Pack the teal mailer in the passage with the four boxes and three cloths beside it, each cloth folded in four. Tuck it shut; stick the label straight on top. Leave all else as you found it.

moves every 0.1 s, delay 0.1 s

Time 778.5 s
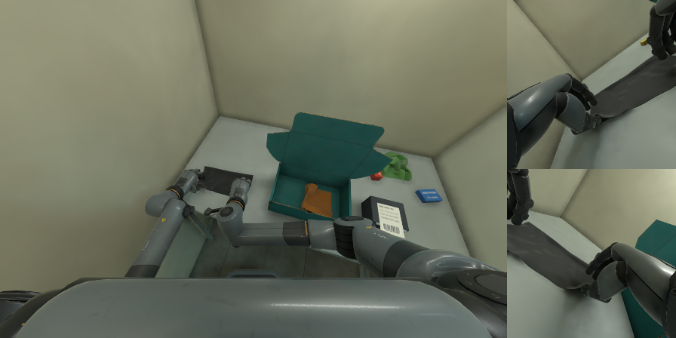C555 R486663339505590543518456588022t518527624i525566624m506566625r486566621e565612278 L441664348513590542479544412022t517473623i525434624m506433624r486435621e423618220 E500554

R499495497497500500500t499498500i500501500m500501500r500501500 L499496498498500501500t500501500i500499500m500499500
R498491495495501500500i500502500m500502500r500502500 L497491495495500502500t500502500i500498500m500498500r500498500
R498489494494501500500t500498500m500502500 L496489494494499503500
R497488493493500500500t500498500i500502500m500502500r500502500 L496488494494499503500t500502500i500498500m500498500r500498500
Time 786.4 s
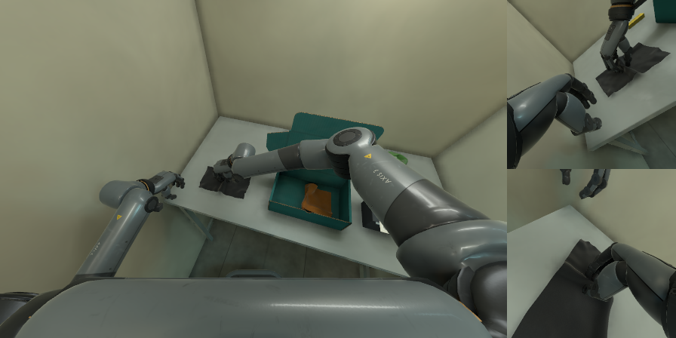C555 R466667354500600500404500529012t516530624i525559625m506559625r487540567e554570312 L425649330502600508472509404029t517476624i526430624m506430624r485430621e407609215 E500554

Rt500507500i499494500m500495500
R501505499t500505500i499494500m500495500
Rt500501500i499494500m500495500
Ri499493498m500494499
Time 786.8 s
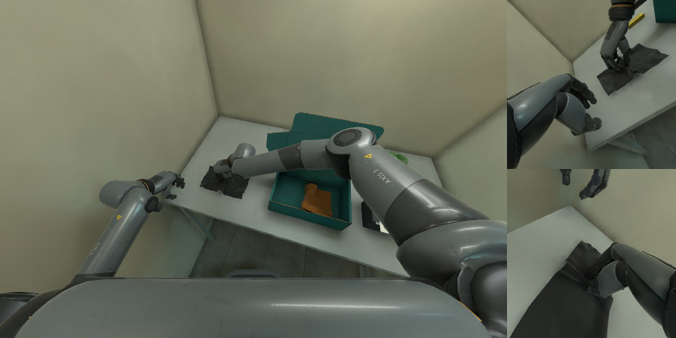C555 R466667354500600500404500529002t516535624i524554625m506553625r487540567e555570312 L425649330502600508472509404029t517476624i526430624m506430624r485430621e407609215 E500554

Rt501506499i500496499m500498499
Rt502512497i500495498m500497498r500500498
Rt502519494i499493497m500495496r500500497
Rt502520493i499491496m500493496r500500497
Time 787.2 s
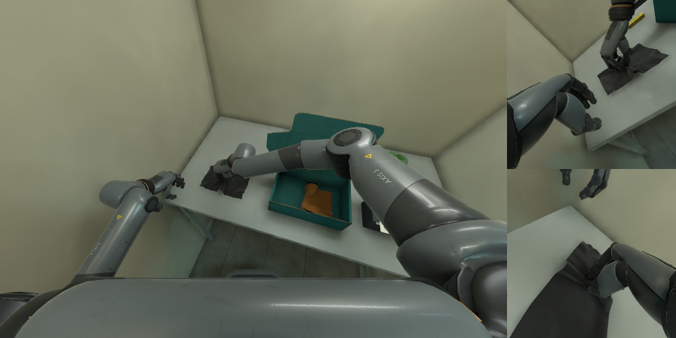C555 R466667354500600500404500529000t516535624i524552625m506551625r487540566e555570312 L425649330502600508472509404029t517476624i526430624m506430624r485430621e407609215 E500554

Rr500500497
Rr500500497
Rr500500497
Rr500500497
Rr500500497
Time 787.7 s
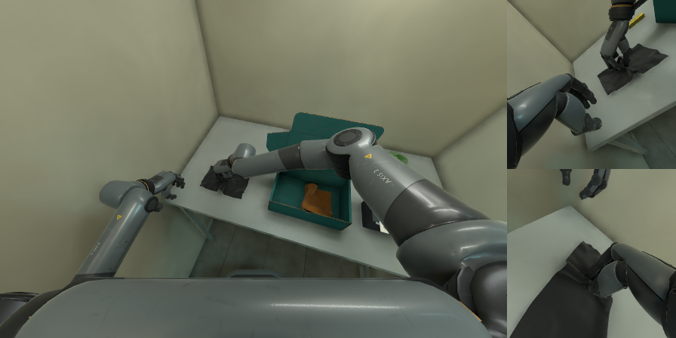C555 R466667354500600500404500529000t516536624i524552625m506552624r487540561e555570312 L425649330502600508472509404029t517476624i526430624m506430624r485430621e407609215 E500554

hold
R501500500r500501498
R501492500
R500484500r500501499
